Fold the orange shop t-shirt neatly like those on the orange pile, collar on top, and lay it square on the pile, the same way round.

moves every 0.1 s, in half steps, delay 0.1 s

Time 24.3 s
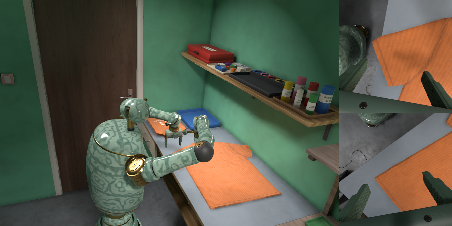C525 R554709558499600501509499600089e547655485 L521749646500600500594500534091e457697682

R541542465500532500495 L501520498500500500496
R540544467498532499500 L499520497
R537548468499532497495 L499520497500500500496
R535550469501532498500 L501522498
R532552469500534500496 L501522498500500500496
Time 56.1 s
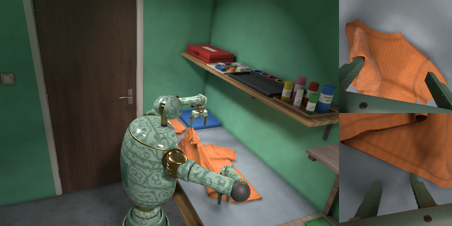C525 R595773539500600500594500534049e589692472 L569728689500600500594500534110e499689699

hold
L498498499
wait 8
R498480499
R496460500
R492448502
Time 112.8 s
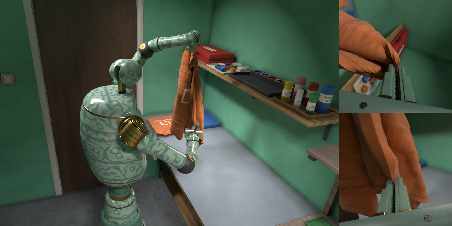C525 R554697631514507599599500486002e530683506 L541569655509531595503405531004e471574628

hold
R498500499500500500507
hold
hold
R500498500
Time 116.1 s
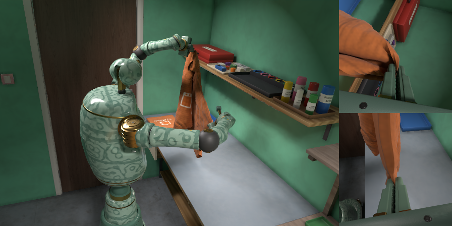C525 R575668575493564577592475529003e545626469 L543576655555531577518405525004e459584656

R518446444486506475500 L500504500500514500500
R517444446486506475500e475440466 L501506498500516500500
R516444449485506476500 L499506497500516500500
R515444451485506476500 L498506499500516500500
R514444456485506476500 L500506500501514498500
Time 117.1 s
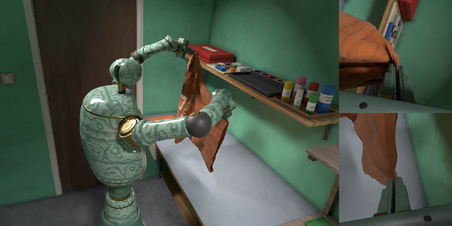C525 R583638551535574558578443526003e531602454 L544580655574531559524405519004e454594666

R510444469493512478500 L498506499500514500500
R510444469493512478500e472466489 L498504499501514498500
R508444472493514478500 L500504500501514498500
R507446474494514481500 L498504499500512500500
R506448476494512481500 L498504499500512500500
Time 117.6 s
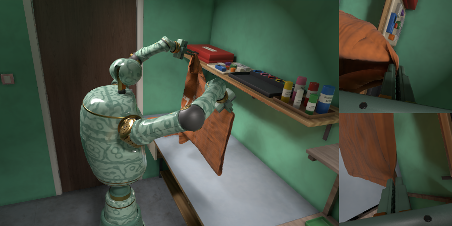C525 R585624543556568548568430520003e524594451 L544581654581531549526405516004e451598670

R506448476494512481500 L501506498500512500500
R505448478494512481500 L501504498500512500500
R506450480495510484500 L499504497500512500500
R505452482495510484500e494494499 L498504499500510500500
R504454484495510484500 L498504499501510498500
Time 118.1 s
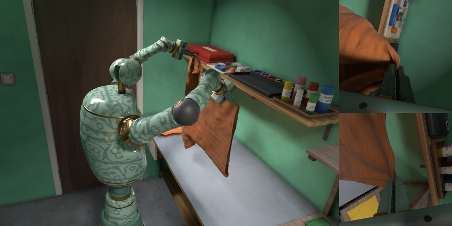C525 R587610537570560539558420518003e520590450 L544583654586531540528405513004e449602673

R503456486495510484500e495494502 L499504497500510500500
R502458488495508484500e496494503 L498502499500508500500
R502458488496508486500e495492502 L498502499500508500500
R501462489498508487500 L499502497500508500500
R499478493
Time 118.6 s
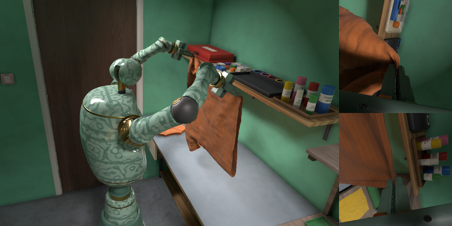C525 R588599534581551531548414517003e518587451 L544584654589531533529405511004e447605674

R499492497499502497500
hold
hold
hold
hold
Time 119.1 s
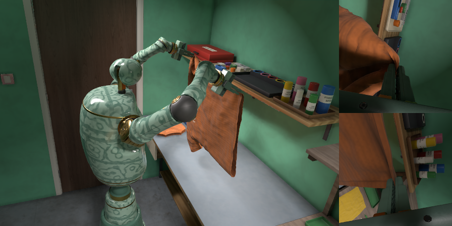C525 R588598533581550530547413517003e518587451 L544584654589531532529405511004e447605675

hold
hold
hold
hold
hold
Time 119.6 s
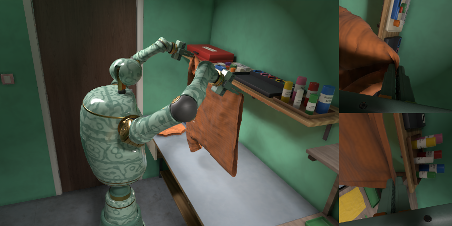C525 R588598533581550530547413517003e518587451 L544584653589531533529405511004e447605675

hold
hold
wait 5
R548494516501500494500 L549492519502502496500
R605490537502500488500 L606486540505502491500
R659496559505500482500 L661492558506500489500
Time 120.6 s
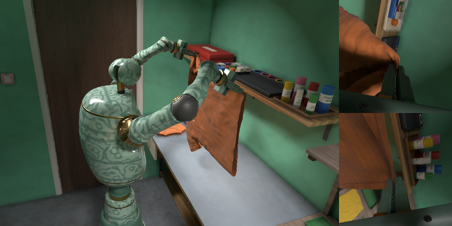C525 R597597537583547530544412516003e522587457 L554582657590529532527404510004e453606673

R690500569507500479500 L690498569505500487500
R677504562508500477500 L677504564506500485500
R641514550509500480500 L642514553506498485500
R575546529504500488500 L575546529505498491500e546524472
R520590509499500502500e520536506 L520590509501500503500
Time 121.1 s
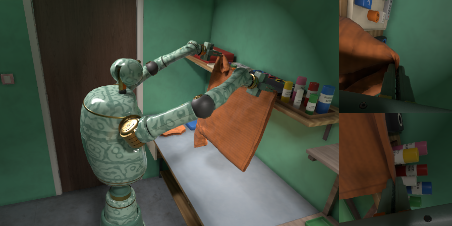C525 R638602551589533532531406511003e539599483 L595588671592519533518402506004e479610659

R479646493493500517500e511532470 L478646495495500518500
R455696483489500528500e512542456 L456694486489500530500
R434736474487500538500e513552455 L437734478485500542500
R416756467486500544500e514562460 L418754470483500550500
R383754456485500546500e509560457 L385754457483500554500
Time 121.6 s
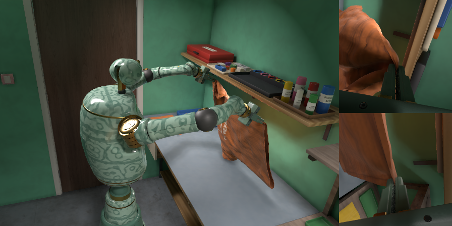C525 R625656547577558527554418520003e543611473 L582641667583548530545412516004e468627672

R350744445485500546500 L352748446482500556500
R329722439485500546500 L326726440481500553500
R321704437483500545500 L317706435482500551500
R331682440485500542500 L324684439483500550500e439536517
R348660445487500538500e497574480 L339662444485500546500e454530510
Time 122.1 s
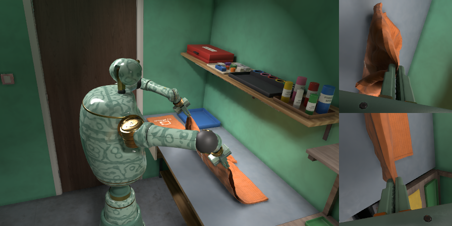C525 R582715531548586517581449529003e543629462 L537700652552583519579445528004e449641680

R371626452488500536500e496566486 L362628452486500540500
R394594462489500533500e497546496 L384594459488500536500
R417570469490500527500 L405568466489500530500
R439550479491500520500e496532498 L427550475492500523500
R467528489495500513500e496526495 L458528485494500515500
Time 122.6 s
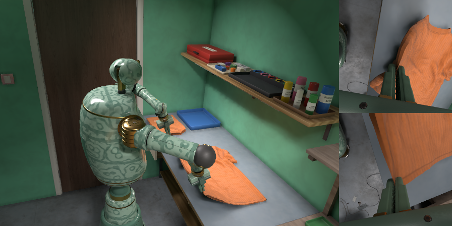C525 R555740522523597508591476533003e542642460 L508724641525596509591473532004e442647681

R491510495e496516498 L483510493498500508500
R500502500499500502500 L496500498
R500498500499500502500 L500498500499500502500
R500498500
hold
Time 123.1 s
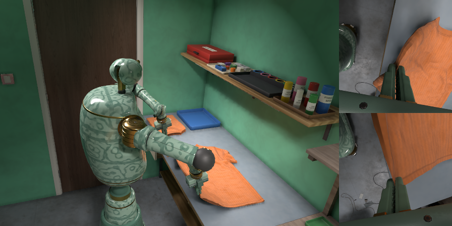C525 R554742521520598507592479533003e542644460 L506726640521597508592477533004e442647681

hold
hold
hold
hold
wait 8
R496500498499500502500 L495500497499500502500
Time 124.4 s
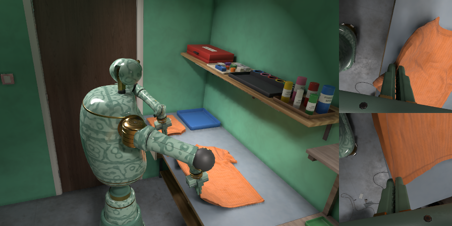C525 R554742521520598507592479533003e542644460 L506726640521597508592477533004e442647681

R493502496498500504500 L488502496498500504500
R491504495498500504500 L485504494499500506500
R491506495499500506500 L483506493499500506500
R488506496499500506500 L483506493497500505500
R488504496499500506500 L481506492496500507500
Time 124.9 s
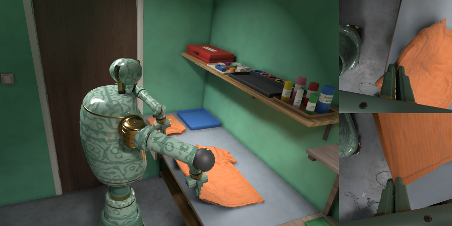C525 R552743520516599506593483533003e542645460 L502727639517598506593482533004e442647681

R487504495497500505500 L480504491498500508500
R489506494497500505500 L481504492498500508500
R489506494496500507500 L483506493496500507500
R489504494499500506500 L483506493497500505500
R490504497500500504500 L485504494499500506500
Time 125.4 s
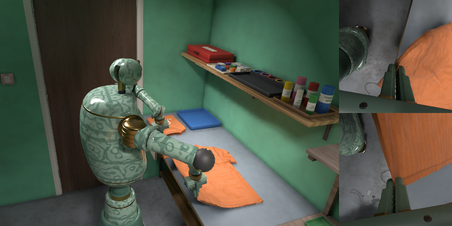C525 R549744519510599504594489534003e542645460 L498729637511599504594489533004e441648681

R493504496498500504500 L487504495
R496502498 L493502496499500502500
hold
R498498499
hold
hold
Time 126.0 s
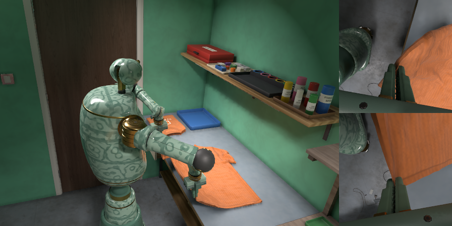C525 R548745519509600503594491534003e542645460 L496729636509600503594491533004e441648681

hold
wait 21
R500510500499500502500 L512504504499500502500
R502520501500500504500 L523510508
R506524501500500504500 L531512510498500504500
R508526502498500504500 L535512512
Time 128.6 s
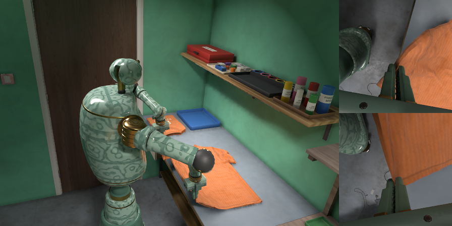C525 R549749519506600503594493534003e542647462 L500731638507600502594493534004e445649680

R508524502497500505500 L539512512499498502500
R512522504499500506500 L544512512498498504500
R514518503499500506500 L545510513498500504500
R518514505496500507500 L547508514500500504500
R520508506496500507500 L547506514500500504500
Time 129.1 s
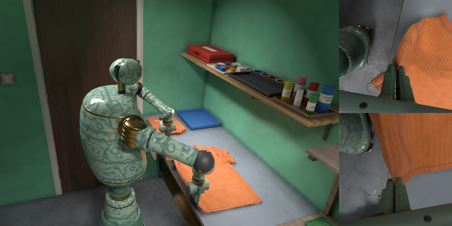C525 R553754520500600500594499534003e543651467 L512735641503600501594497534004e454651677

R521506507497500510500 L544504514498500504500
R524506506497500510500 L543504514e534498486
R526504507496500507500 L539502512499500502500
R526502507497500505500 L536500510499500502500
R521500507497500505500 L529500509499500502500
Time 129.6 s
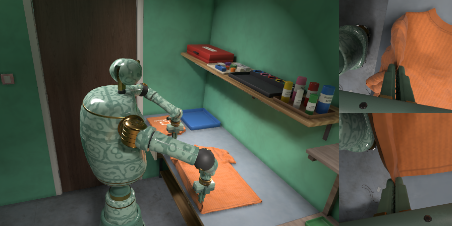C525 R559756522493600497594508534003e544653473 L524736645500600500594500534004e463651673

R512500504 L515500506
hold
hold
hold
hold
